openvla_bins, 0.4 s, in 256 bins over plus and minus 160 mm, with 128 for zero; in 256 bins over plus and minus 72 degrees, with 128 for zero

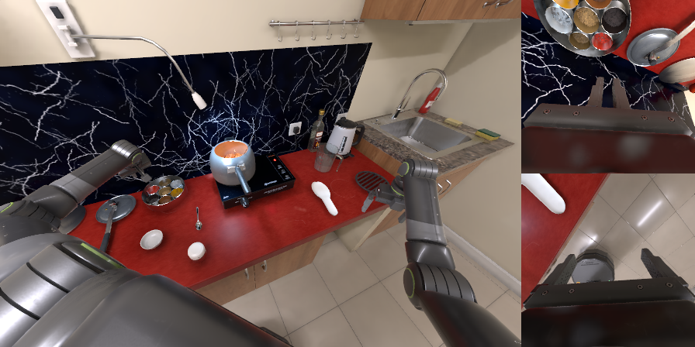R 445 147 634, 0 73 68, 92 26 -29, 110. L -534 0 755, -42 34 84, -68 50 -54, 15. Camera 1525, 0 -73 -68

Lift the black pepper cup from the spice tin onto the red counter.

129 149 148 128 128 128 255 128 149 148 128 128 128 35
